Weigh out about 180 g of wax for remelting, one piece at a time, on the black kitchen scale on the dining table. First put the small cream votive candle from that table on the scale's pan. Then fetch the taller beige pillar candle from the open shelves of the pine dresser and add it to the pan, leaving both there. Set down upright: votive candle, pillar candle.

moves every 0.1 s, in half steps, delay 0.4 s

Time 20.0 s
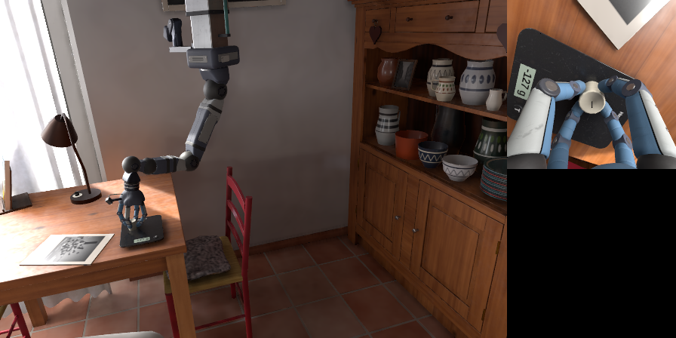C521 R365688586487598489506512599032t500476646i524500646m500525646r476500646e422641636

Rt500492500i507500500m500507500r492500500
Rt500490500i511500500m500510500r489500500
Rt500491500i509500500
Rt500495500i505500500m500505500
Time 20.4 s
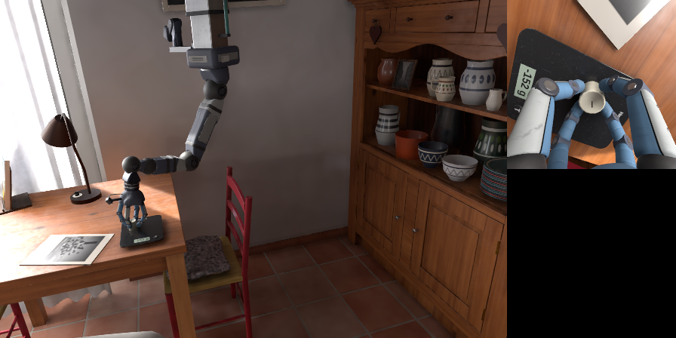C521 R365688586487598489506512599036t500475646i526500646m500527646r475500647e422641636

Rr498500500
R500496500
R500476500
R502454495
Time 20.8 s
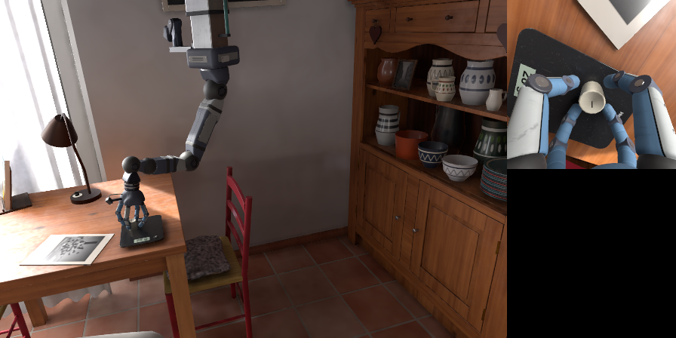C521 R365688586487598489506512599055t500464647i536500646m500536646r464500647e422641636

R508442473495494504500
R519440447489488511500
R533442423485482515500
R541446407481478517500
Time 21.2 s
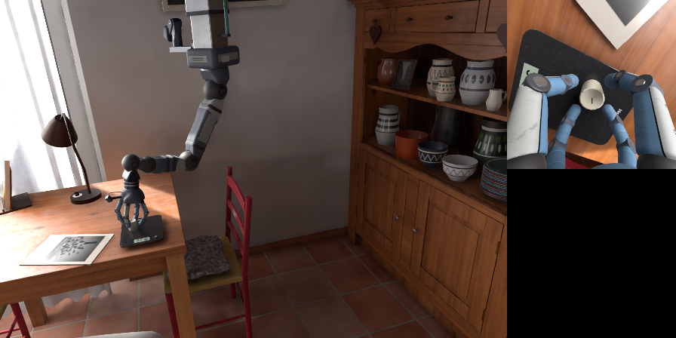C521 R365683585487598488506512599056t500464647i536500646m500536646r464500647e422640635

R550446403479478517500
R555446405477478518500
R562446411477478516500
R569444417476478515500
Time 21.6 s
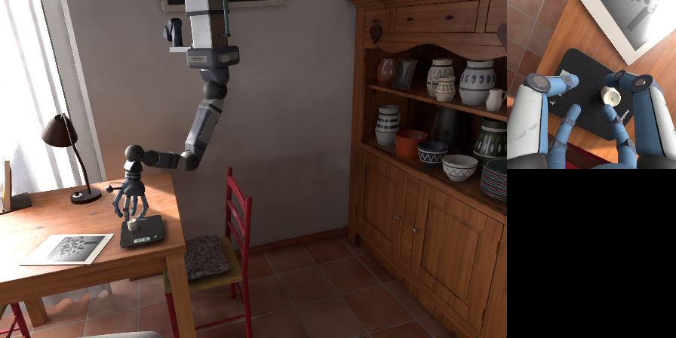C521 R371670569479595476492523597056t500464647i536500646m500536646r464500647e425639630

R573442421475478513500
R576442427477478512500
R580440432477478512500
R584438436476478510500
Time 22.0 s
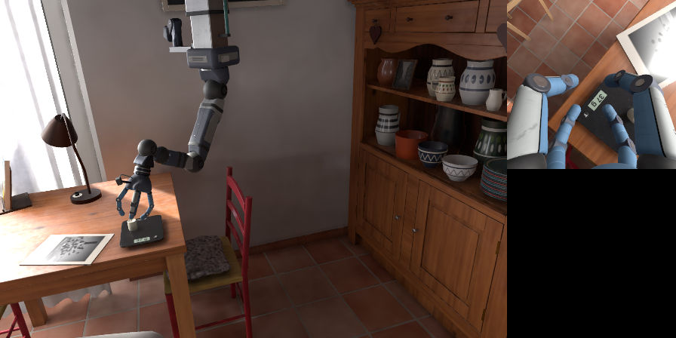C521 R384657549472586457473536589056t500464647i536500646m500536646r464500647e431639625

R589438443475478508500
R591436448473480509500
R594436456475480508500
R597436463474478506500
